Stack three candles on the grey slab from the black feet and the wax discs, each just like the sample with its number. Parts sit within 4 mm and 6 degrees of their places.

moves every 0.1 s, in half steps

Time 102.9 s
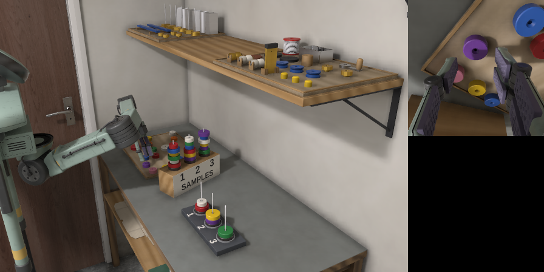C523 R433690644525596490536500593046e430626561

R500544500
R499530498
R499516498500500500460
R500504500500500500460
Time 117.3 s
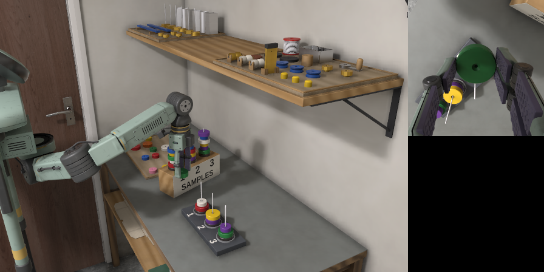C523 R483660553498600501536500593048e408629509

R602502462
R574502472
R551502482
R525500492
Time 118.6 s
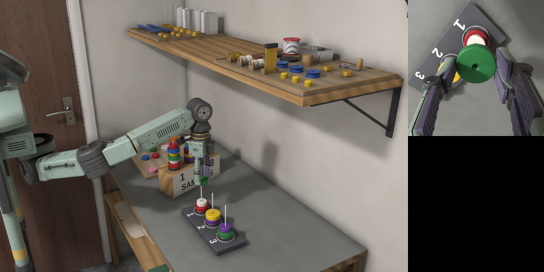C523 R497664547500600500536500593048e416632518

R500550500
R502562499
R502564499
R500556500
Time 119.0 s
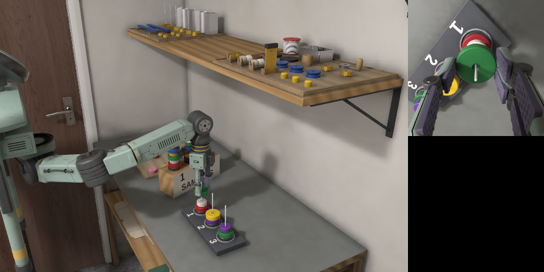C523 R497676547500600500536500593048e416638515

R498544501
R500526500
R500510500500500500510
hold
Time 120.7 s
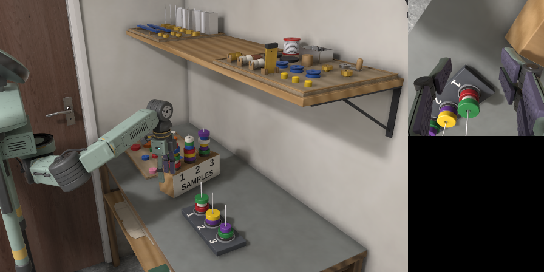C523 R462668564503600499532500595061e401632502

R397478582501494502500
R407488597501494502500e507466523
R419496605500494500500
R428504616500494500500
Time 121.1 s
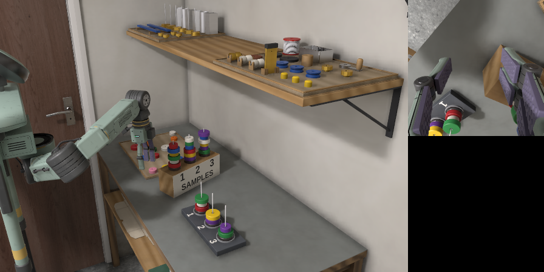C523 R442665584504600498528500596061e401625506

R441512621500492500500
R452518624502492499500e572498583
R457520628502492499500e576504593
R465524627502492499500e579518606
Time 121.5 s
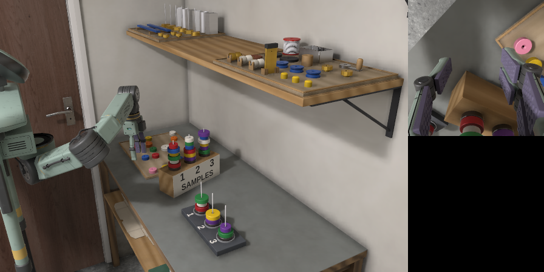C523 R431668609505600498523501597061e414622522

R467528630500492497500e573516617
R471530631502494499500
R473530630503494497500e541502623
R473530633502492496500e542526633
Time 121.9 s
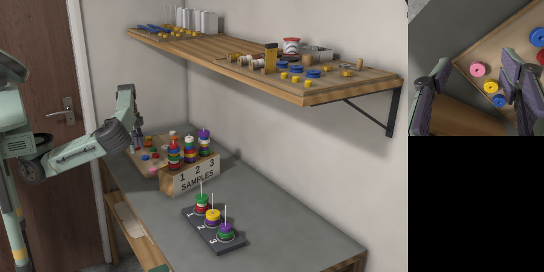C523 R425674636507600498518501598061e427624547

R473530633502492496500e533530635
R473530633503494497500
R473530630503494497500
R471530631502494499500
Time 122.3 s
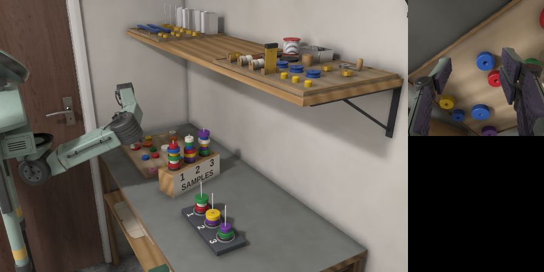C523 R419680663509600498513501599061e431628576

R473530627502496499500
R475526615503496497500
R479522598
R485518574503498497500
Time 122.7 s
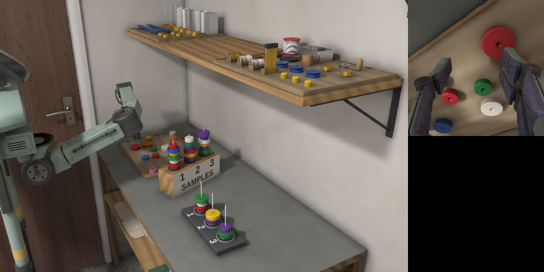C523 R414685686510600498511501599061e427631599

R491514550
R497506524
R501502510
hold
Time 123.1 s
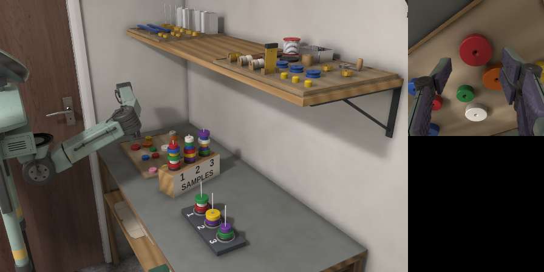C523 R413687693510599499511500599061e425632605

hold
R500518500
R502536499
R502548499
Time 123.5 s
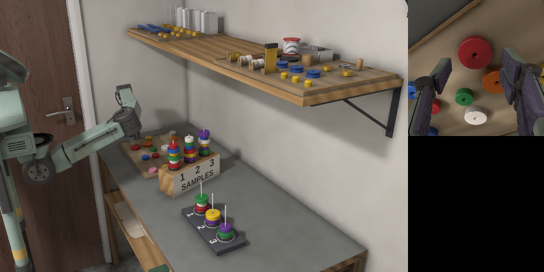C523 R413691693511599499511500599061e425634605

R500544500500498500500
R499530498
R499516498500500500460
R500504500500500500460
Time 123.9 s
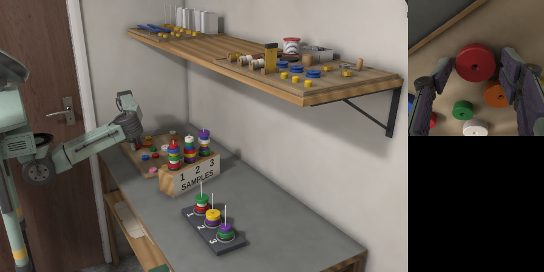C523 R413697693511599499510500599060e426637605

R500502500500500500460
R500500500500500500460
R500500500500500500490
R500500500500500500490
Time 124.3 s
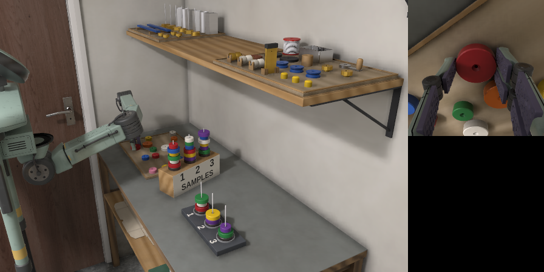C523 R413698693511599499510500600049e426637605

R500498500500500500490
R502480499
R502458490
R509440455
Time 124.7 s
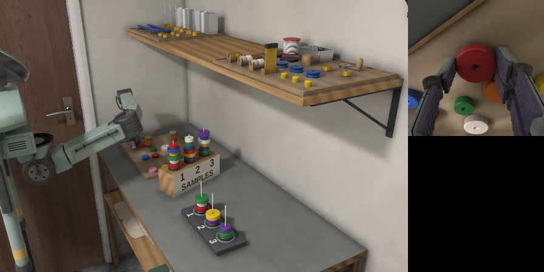C523 R413693692511599499510500600048e426635604

R516438417500502500500
R523444387
R526456374498502501500
R527462367498504501500
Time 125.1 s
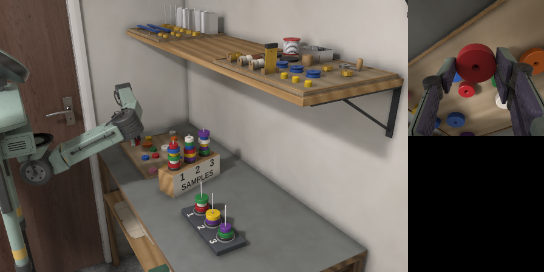C523 R417682671511599500511499599048e430628583

R527466367
R528466364496504501500
R528466364496504501500
R528466364498504501500
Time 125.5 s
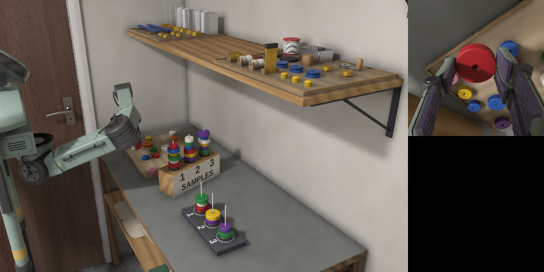C523 R423675643511599499513499599048e429626555

R527468367498504501500
R530468367497506503500
R535468366496506501500
R542470368e445512389
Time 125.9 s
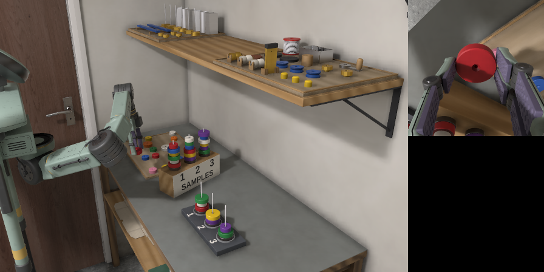C523 R429668616510599499517499599048e422629529

R550474372497504500500e429496395
R557478376498506501500e431500409
R565480377498506501500e425492420
R573482383500504500500e436496439
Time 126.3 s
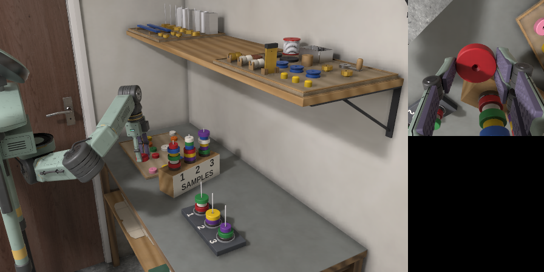C523 R440663590510600499520500598048e407629509

R581486389499504498500e456508456
R591490394499504498500e469506471
R598496399499504498500e474488485
R603498405499504498500e489490496
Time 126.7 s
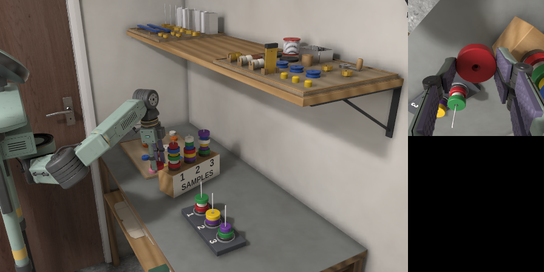C523 R459661567509600498522499597048e399629502

R607498412499504498500
R612502413499504498500
R611504414497504497500
R611502414497504497500
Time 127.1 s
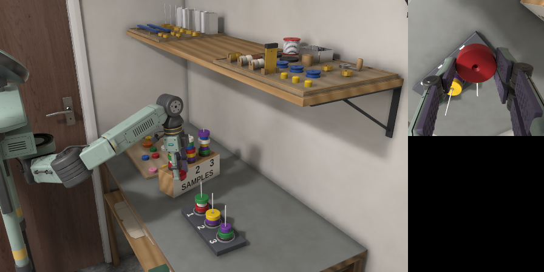C523 R481660549509600498525500597048e403630505

R609502415
R599502424499502496500
R587502435
R566500451497502497500
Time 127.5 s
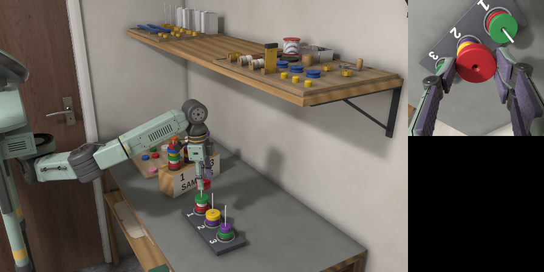C523 R501661532509600498527499596048e413631514

R542500469
R522500486
hold
hold
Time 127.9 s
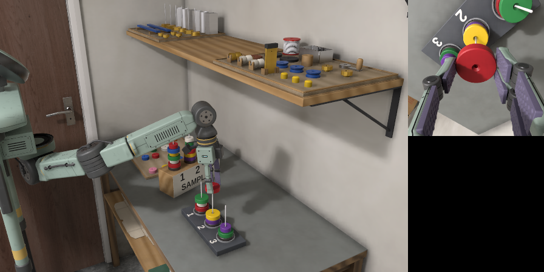C523 R507661528510599497527500596048e416631519

hold
R502508499
R500518497
R500524497
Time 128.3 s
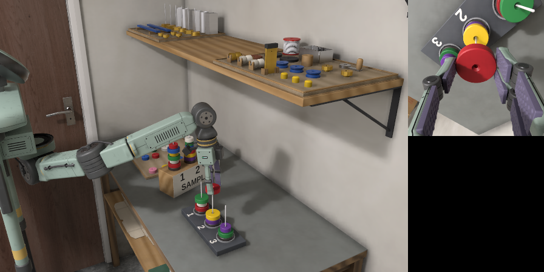C523 R507662528510599497527500596048e416632518

R500526500
R500538500
R500550500
R499560498
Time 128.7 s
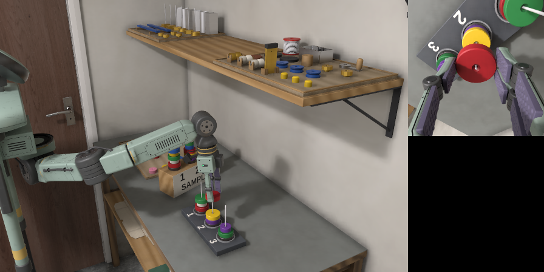C523 R507670528510599497527500596048e415636515

R500564500
R500556500
R500544500
R498526501
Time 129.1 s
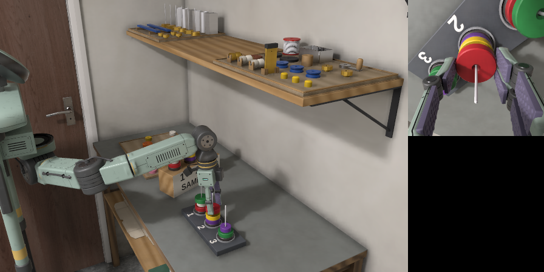C523 R507682528510599497527500596048e414642511

R500512500500500500510
hold
hold
hold
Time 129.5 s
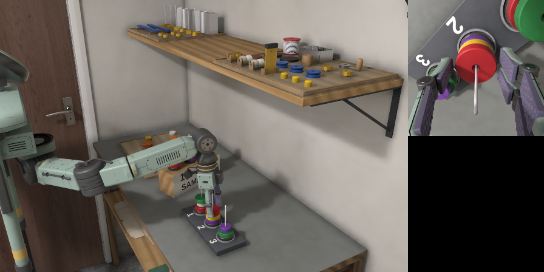C523 R507683528510599497527500596058e414643511

hold
hold
R500480500
R500456500
R498420501
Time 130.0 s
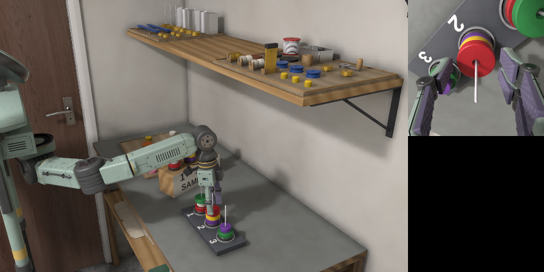C523 R507679528510599497527500596058e415640512

R494398505500500500488
R475388520500502497500
R448398538
R421432553497502497500
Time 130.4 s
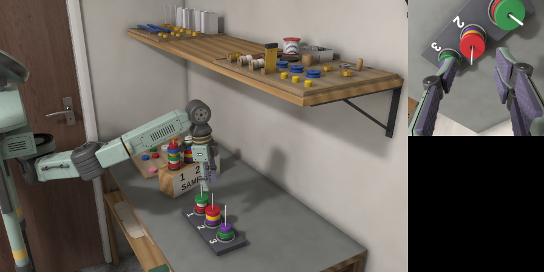C523 R501658532512599497528500596046e412630514

R403466569497502497500
R394496574500502497500
R391510576500502497500
R390514578500502497500
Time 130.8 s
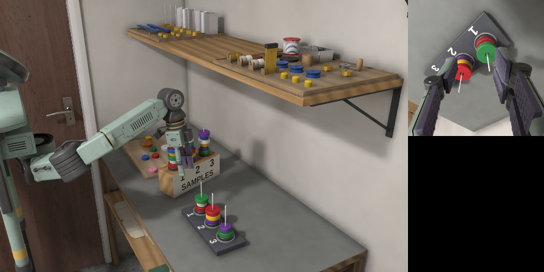C523 R480654547515599495529500596046e400626504

R390516578500502497500
R392518581502502499500
R398518584502504499500
R405522591499504498500e503494503
